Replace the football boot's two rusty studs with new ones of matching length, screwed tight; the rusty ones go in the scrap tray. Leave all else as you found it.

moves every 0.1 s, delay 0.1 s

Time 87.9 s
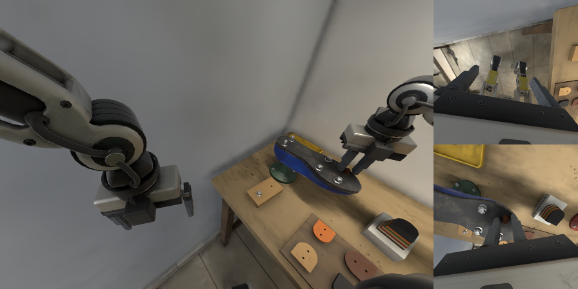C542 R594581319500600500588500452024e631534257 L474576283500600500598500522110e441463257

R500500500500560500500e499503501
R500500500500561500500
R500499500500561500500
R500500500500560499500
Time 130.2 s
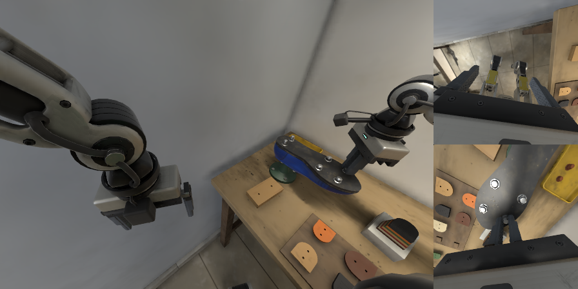C542 R594580319500600500529500596013e631533257 L474576283500600500598500522110e441463257

R500500500500510500500
hold
hold
R500500500500500499511
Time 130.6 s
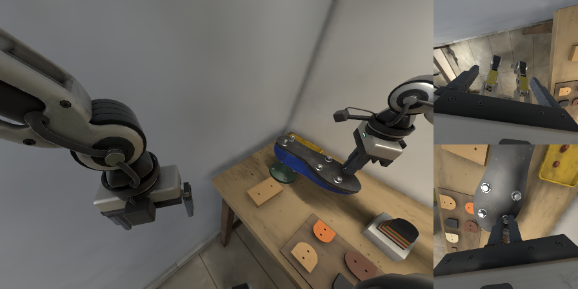C542 R594580319500600500543500590013e631533257 L474576283500600500598500522110e441463257

hold
hold
hold
R500500500500495501500
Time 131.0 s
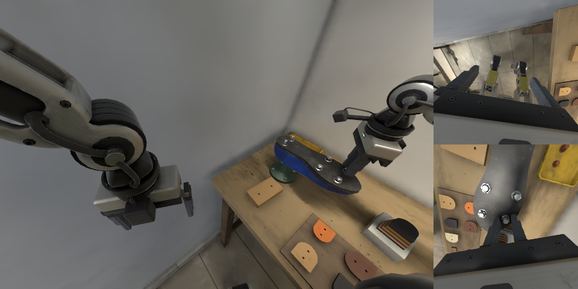C542 R594580319500600500543500590024e631533258 L474576283500600500598500522110e441463257

R500500500500475501500
R500500500500453500500
R500500500500442500500e499502501
R499500500500440500500
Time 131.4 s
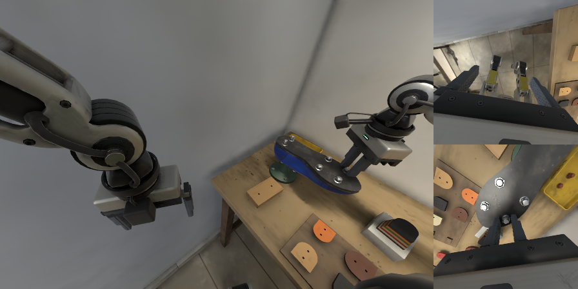C542 R594580319500600500498500600024e631532257 L474576283500600500598500522110e441463257

R500500500500440500500
R500500500500439500500
R500500500500439500500e500502499
R500500500500440500500
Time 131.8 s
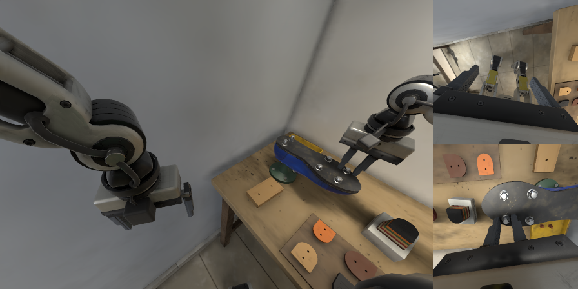C542 R594580319500600500421500561024e631533257 L474576283500600500598500522110e441463257

R500500500500440500500
R500500500499440500500
R500500500500439501500
R500500500500439501500e500502498
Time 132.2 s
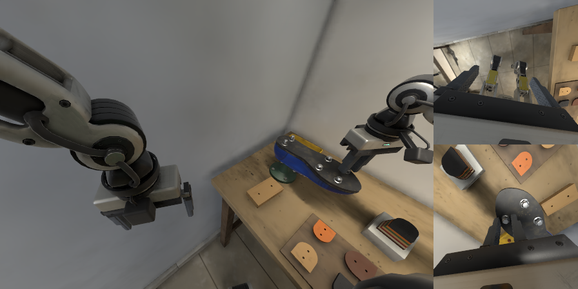C542 R594580319500600500403500477024e631532258 L474576283500600500598500522110e441463257

R500500500500440500500
R500500500500440500500
R500500500500440500500e500501499
R500500500500440500500
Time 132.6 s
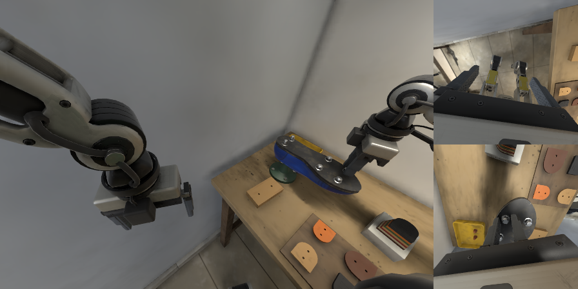C542 R594580319500600500457500410024e631532257 L474576283500600500598500522110e441463257

R500500500500439500500
R500500500499439500500e500501500
R500500500499440500500
R500500501500440500500
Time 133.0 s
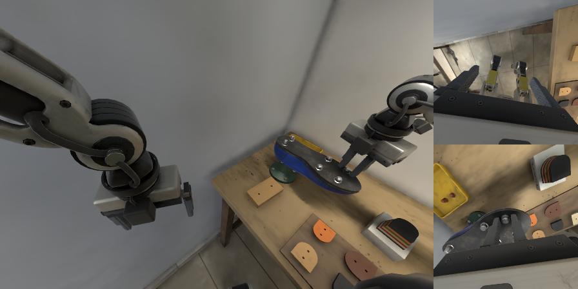C542 R594580319500600500544500410024e631533257 L474576283500600500598500522110e441463257

R500500500500440500500
R500500500500441500500
R500500500500446500500e499503500
R500500500499455500476
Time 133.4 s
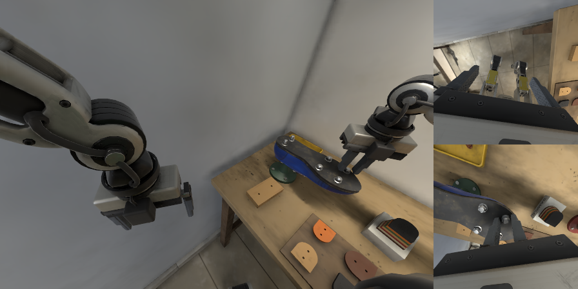C542 R594580319500600500597500476024e631532257 L474576283500600500598500522110e441463257

R500500500500474500500
R500500500500491500500
hold
R500500500500504500500
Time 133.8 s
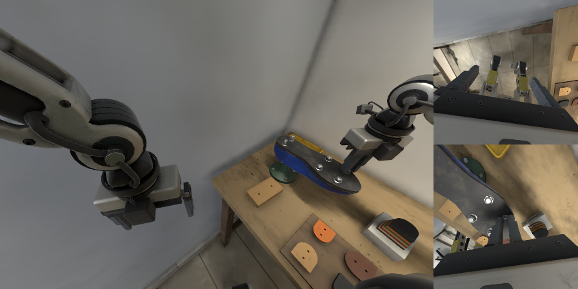C542 R594580319500600500600500508013e631533257 L474576283500600500598500522110e441463257

R500500500500525500500
R500501500500547500500
R500501500500558500500
R500501500500560500500e500502499
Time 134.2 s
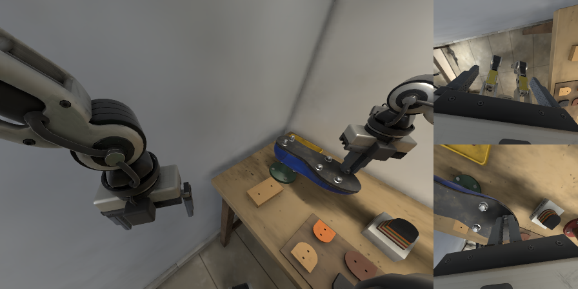C542 R594580319500600500593500463013e631533258 L474576283500600500598500522110e441463257

R500501500500561500500
R500501500500561500500
R500501500500560500500
R500500500500560500500e500502499
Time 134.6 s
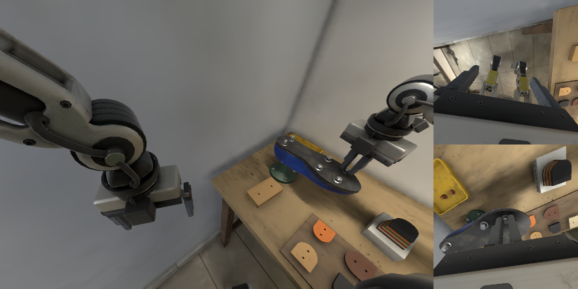C542 R594580319500600500529500404013e631533258 L474576283500600500598500522110e441463257

R500500500500561500500
R500501500500561499500
R500501500500560499500
R500501500500560500500e499503500
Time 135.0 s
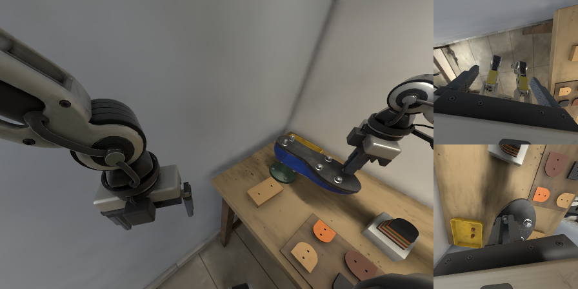C542 R594580319500600500443500418013e631532258 L474576283500600500598500522110e441463257

R500501500501560500500
R500500500500560499500
R500501500500561500500
R500501500500561500500
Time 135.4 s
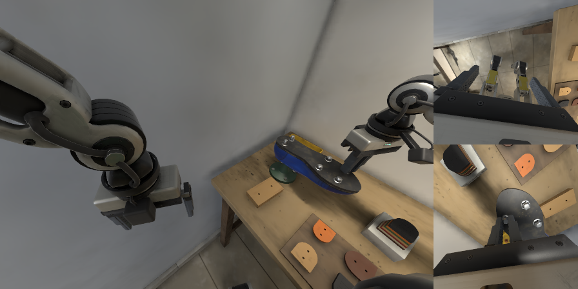C542 R594580319500600500400500492013e631533258 L474576283500600500598500522110e441463257

R500501500500560499500e500503499
R500500500500560499500
R500500500500561500500
R500501500500561500500
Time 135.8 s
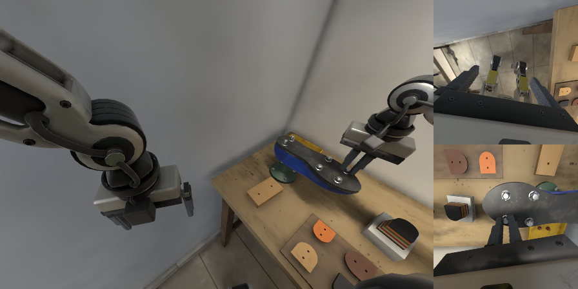C542 R594580319500600500432500573013e631533257 L474576283500600500598500522110e441463257

R500501500500560499500
R500500500500559499500e500501500
R500500500500553500500
R500500500500544500500
